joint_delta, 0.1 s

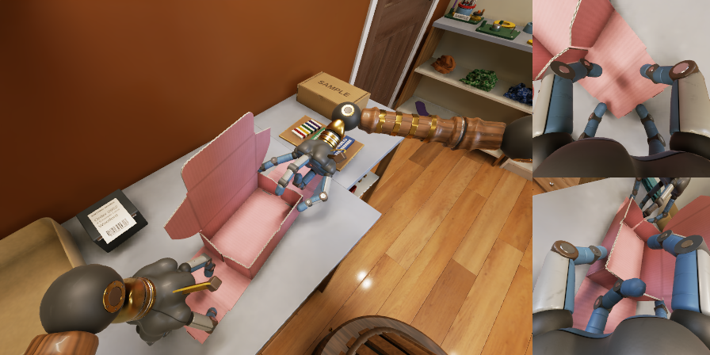R joints 69 41 -94 91 102 -68 10, 608 -96 66, -1 89 -45, 100 1 0, 156, tips 0 -47 178, 72 0 179, 0 128 171, 26 -1 113. L joints 67 62 -105 106 70 -71 50, 603 242 36, 5 -29 -95, -99 -14 -1, 96, tips 0 58 179, 58 0 179, 0 -58 179, -61 -3 179. Torso joints 405. Base. Camera 379 229 623, 44 -46 -77, -73 -68 -1

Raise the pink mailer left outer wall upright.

R501500499502499501501485t500505499i500500500m500492505r500500500 L549476514491566527420501t500500500i500500500m500500500r503507501 B500500500
